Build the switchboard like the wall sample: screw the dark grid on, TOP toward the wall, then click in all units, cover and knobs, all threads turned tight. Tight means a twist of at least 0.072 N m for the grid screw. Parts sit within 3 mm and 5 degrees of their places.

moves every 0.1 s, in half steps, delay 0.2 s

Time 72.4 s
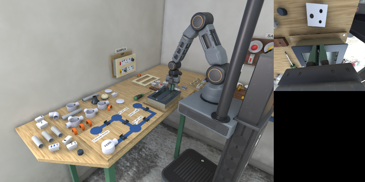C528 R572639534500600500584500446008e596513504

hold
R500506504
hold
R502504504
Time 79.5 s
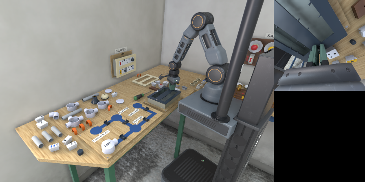C528 R572639534500600501487499599008e596513504

R498498498500596502510
R498498498500566502508
R498498498500534502500
R498498498500514502500
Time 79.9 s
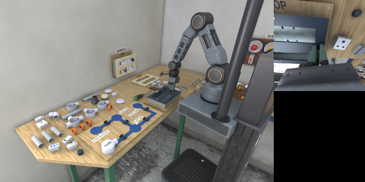C528 R572639534500600500547500588008e596513504

hold
hold
hold
hold
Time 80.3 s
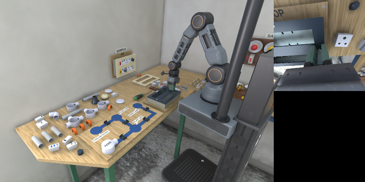C528 R572639534499600500556500583016e596513503

hold
R500500502502456500500
R500500502502410500500
R500500500500396498500
R500500500500396498500
R500500500500396500500
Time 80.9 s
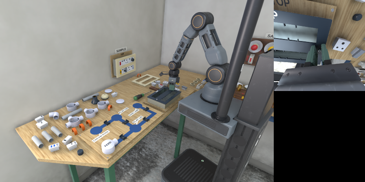C528 R572639534499600501515499599016e596513503

R500500500502396500500
R500500500502394498500
R500500500500394498500
R500500500500396498500
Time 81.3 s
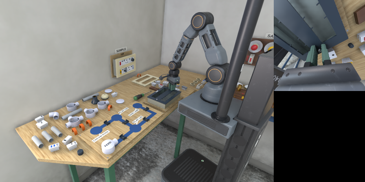C528 R572639534499600501448499586016e596513503

R500500500500396500500
R500500500500396500500
R500500500502396498500
R500500500502394498500
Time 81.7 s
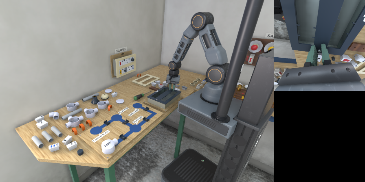C528 R572639534499600500401499512016e596513504

R500500500500394498500
R500500500500396498500
R500500500500396500500
R500500500502396500500
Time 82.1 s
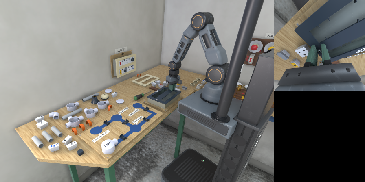C528 R572639534500600501422500437016e596513503

R500500500502396498500
R500500500500396498500
R500500500500396498500
R500500500502396500500
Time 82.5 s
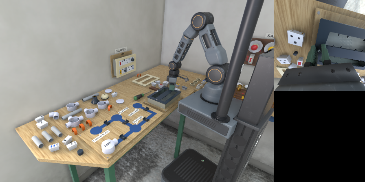C528 R572639534499600501481501402016e596513503

R500498500502394500500
R500498500500394498500
R500500500500396498500
R500500500502396498500
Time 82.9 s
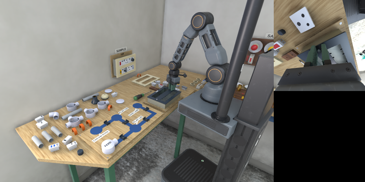C528 R572639534499600501566501425016e596513503

R500500500502396498500
R500500500500396500500
R500500500500402500484
R502500500500432500500
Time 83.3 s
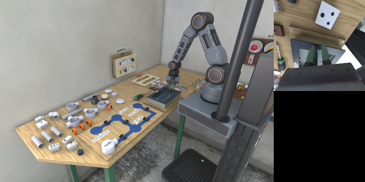C528 R571639534500600501600501495016e596513503

R500500500500466500500
R500500500500488500500
hold
hold
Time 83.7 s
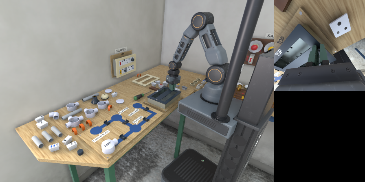C528 R572639534499600501593501536008e597513503

R498500500500500500500
hold
hold
R498500500500544500500
R498500500500590500500
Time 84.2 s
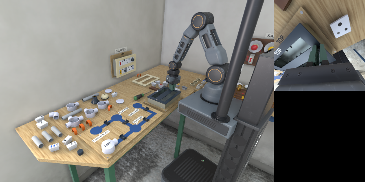C528 R572639534499600501593501538008e596513503

R500500500500604500500
R500500500500606502500
R500500500500606502500
R500500500498604502500
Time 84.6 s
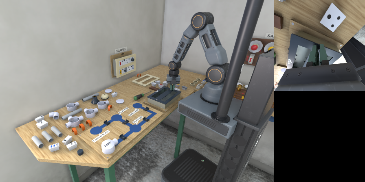C528 R572639534500600501597501475008e596513503

R500500500498604502500
R502500500498604502500
R502500500498604502500
R502500500498606500500
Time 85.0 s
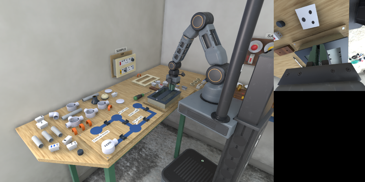C528 R571639534499600501550501413008e596513503

R502500498498606500500
R502500498500604500500
R502500498498604500500
R502500496498606502500
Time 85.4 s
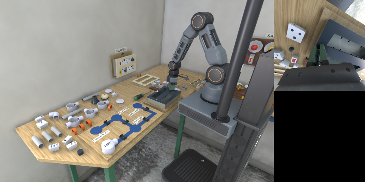C528 R571639534499600501472501404008e596513503

R502500496498606502500
R502500496498604502500
R502500496498604502500
R502500496498604502500
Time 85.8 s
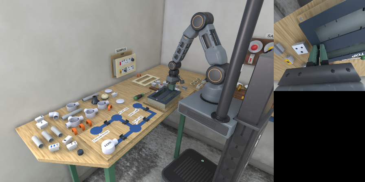C528 R571639534499600501411500454008e596513503

R500500496498604502500
R500500496498606502500
R500500496498606502500
R498500496498604502500
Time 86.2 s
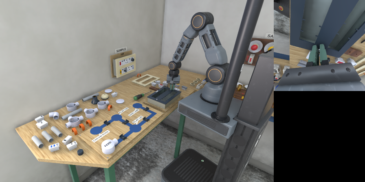C528 R572639534500600502402499522008e596513504

R498500496498604502500
R498500496498604502500
R498500496498606502500
R498500498500606502500
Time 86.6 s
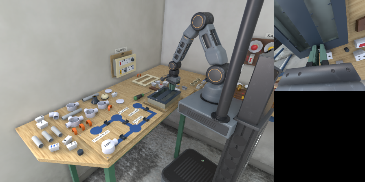C528 R572639534500600501448499585008e596513504

R498498498500604502500
R498498498500598504510
R498498498500568502508
R498498498500534502500
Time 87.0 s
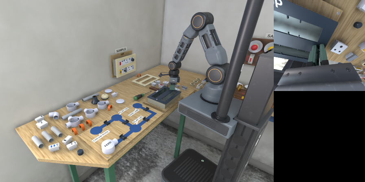C528 R572639534500600501535499594008e596513503

R498498500500512502500
hold
R498500500
hold
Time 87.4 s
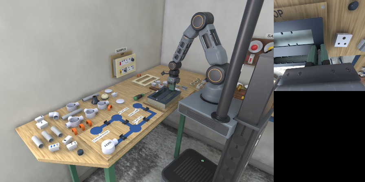C528 R572639534499600501556499583016e596513503

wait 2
R500500500500456498500
R500500500500412498500
R500500500500396498500
R502500500500396500500
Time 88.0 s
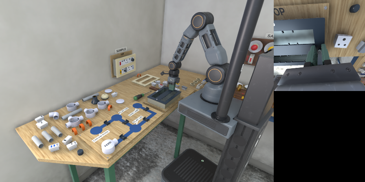C528 R571639534500600501536499593016e596513503

R500500500500396500500
R500500500502394498500
R500500500502394498500
R500500500500396500500
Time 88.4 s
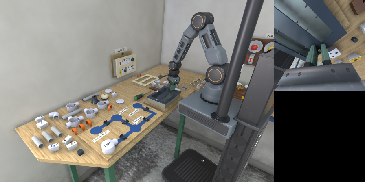C528 R572639534499600501458499591016e596513503

R500500500500396500500
R500500500502396498500
R500500500502394498500
R500500500500394498500
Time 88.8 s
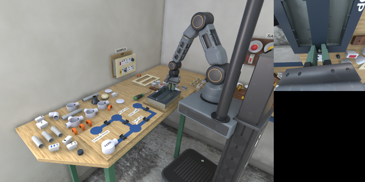C528 R572639534499600501405499533016e596513503

R500500500500396498500
R500500500500396498500
R500500500500396498500
R500500500502396500500
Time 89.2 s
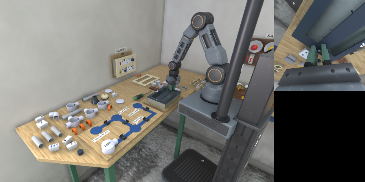C528 R572639534499600501411500454016e596513503

R500500500502394500500
R500498500500394498500
R500500500500396498500
R500500500502396498500
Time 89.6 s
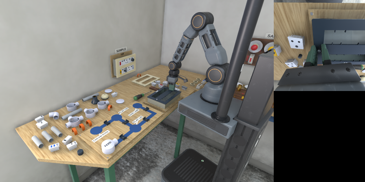C528 R572639534499600501472501404016e596513503

R500500500502396498500
R500500500500396500500
R500500502500394500500
R500500500502394498500
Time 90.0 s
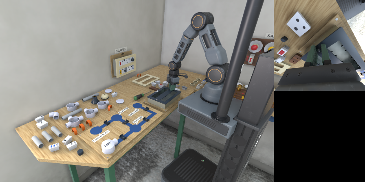C528 R571639534499600501549501413016e596513503

R500500500502396498500
R500500500500396498500
R502500500500396498500
R500500500500402500484
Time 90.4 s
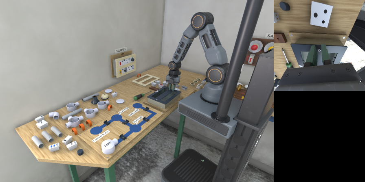C528 R571639534499600501597501475016e596513503

R500500500500432500500
R500500500500466500500
R500500500500486500500
hold
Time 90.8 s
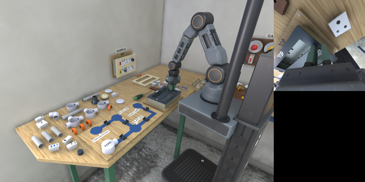C528 R572639534499600501595500532012e596513504

hold
hold
hold
R500500500500546500500
R500500500500590500500
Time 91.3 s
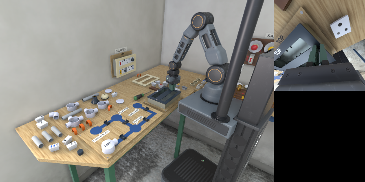C528 R572639534499600500593500538008e596513504

R500500500500604502500
R500498500500604502500
R500498500498604502500
R500498500498604502500
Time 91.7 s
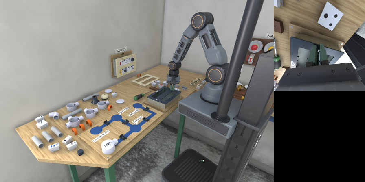C528 R572639534499600501594501466008e596513503

R500498500500606502500
R500498500500606500500
R502498500498604502500
R502498498498604502500
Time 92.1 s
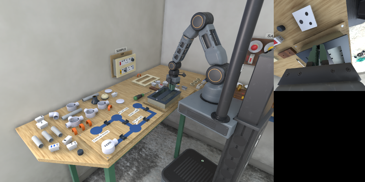C528 R571639534499600501549501413008e596513503

R502498498498606500500
R502498498498606502500
R502498498500604502500
R502498498500604500500
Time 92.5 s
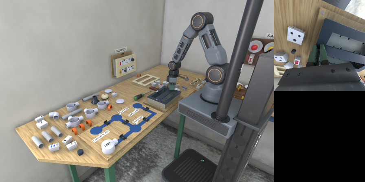C528 R571639534499600501462500407008e596513504

R502498496498606502500
R502498496498606502500
R500498496498604502500
R500498496498604502500
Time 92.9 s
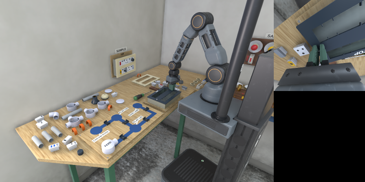C528 R572639534499600501407500463008e596513504

R500498496498606502500
R500498496498606502500
R500498496498604502500
R500498496498604502500
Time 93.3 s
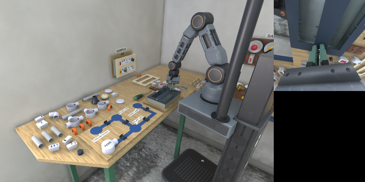C528 R572639534500600501409499542008e596513504

R498498496500606502500
R498498496500606502500
R498498498498604502500
R498498498498604502500
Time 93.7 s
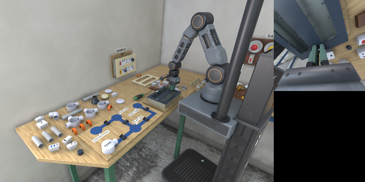C528 R572639534500600501458499591008e596513504

R498498498500604502500
R498498498500598502510
R498498498500568502508
R498498498500536502500
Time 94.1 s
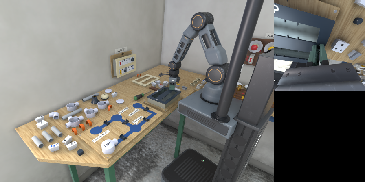C528 R572639534500600501534499594008e596513504

hold
hold
hold
hold
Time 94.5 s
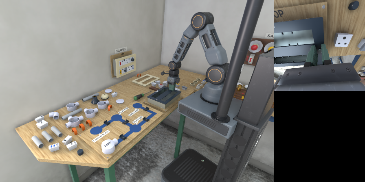C528 R572639534499600501556500583016e596513503

hold
R500500500500456500500
R500500500500412500500
R500500500502396498500
R500500500502396498500
R500500500500396498500
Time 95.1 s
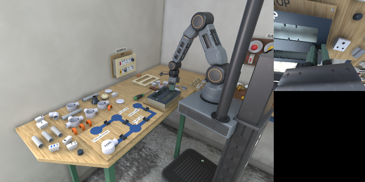C528 R572639534499600501517499599016e596513503

R500500502500394498500
R500500502500394500500
R500500500500396500500
R500500500502396498500
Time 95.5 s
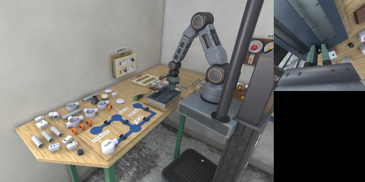C528 R572639534500600501440499580016e596513503

R500500500502394498500
R500500500500394498500
R500500500500396498500
R500500500500396500500
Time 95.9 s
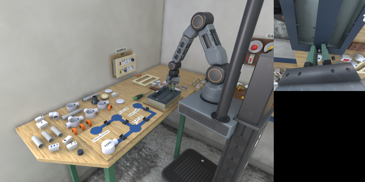C528 R572639534500600501401499513016e596513503

R500500500500396500500
R500500500502396498500
R500500500502394498500
R500500500500394498500
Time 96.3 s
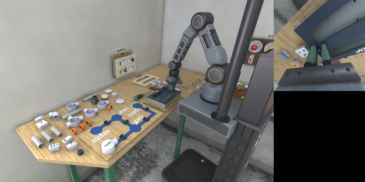C528 R572639534499600501422500438016e596513503

R502500500500396498500
R500500500500396500500
R500498500502394500500
R500498500502394498500
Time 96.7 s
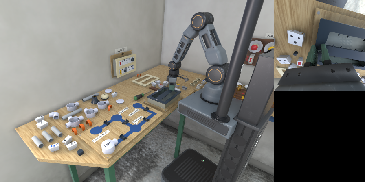C528 R572639534499600501491501400016e596513504

R500500500500396498500
R500502500500396498500
R500500500502396500500
R500500500502396500500
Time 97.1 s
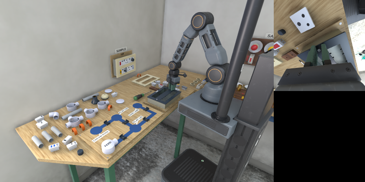C528 R572639534499600501558501418016e596513503

R500500500500394498500
R500500500500394498500
R500500500502402500484
R500500500502432500500
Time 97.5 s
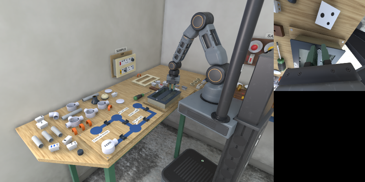C528 R572639534499600501600501495016e596513503

R500500500500466500500
R500500500500488500500
hold
R500500500500500500500
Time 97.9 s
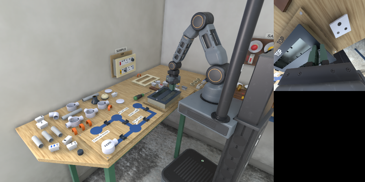C528 R572639534499600501593501538008e596513503

hold
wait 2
R500500500500544500500
R498500500498590500500
R500500500498604502500
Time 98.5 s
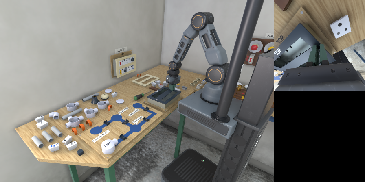C528 R572639534499600501597500525008e596513503

R500500500500604502500
R500500500500604502500
R500500500498604502500
R500500500498606502500
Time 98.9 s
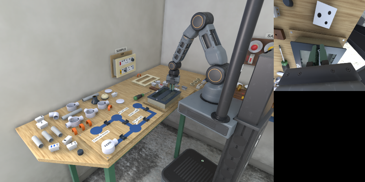C528 R572639534499600501586501448008e596513503

R500500500498606502500
R502498500500604500500
R502498498500604500500
R502498498498604502500
